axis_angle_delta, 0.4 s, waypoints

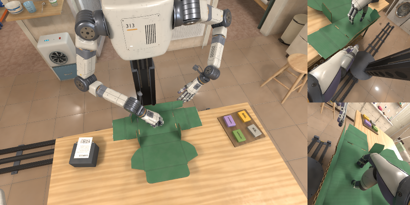R 309 -3 817, 0 0 -100, 33 94 0, 54, tips 15 14 124, 24 85 125, 6 81 125, -10 40 65, -21 39 58. L 111 237 864, -68 -35 -65, -70 56 44, 29, tips 55 -104 74, 27 -143 97, 5 -153 102, -18 -145 97, -39 -123 85. Base. Camera 804 -64 1762, -56 8 -82, 19 98 -4

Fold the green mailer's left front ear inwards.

right position: -0.2 -0.4 -1.1; rotation: -0.66 0.65 0.38 0.5; gripper: 5.7; thumb: 0.0 -0.3 0.0; index: 0.0 -0.2 0.0; middle: 0.0 0.2 0.1; ring: 0.0 0.0 0.0; little: -0.1 0.0 -0.1
left position: 1.7 0.0 0.0; thumb: 0.0 0.0 0.1; index: 0.0 -0.1 0.0; middle: 0.0 0.0 0.0; ring: 0.0 0.0 0.0
base: 0.0 0.0 0.0
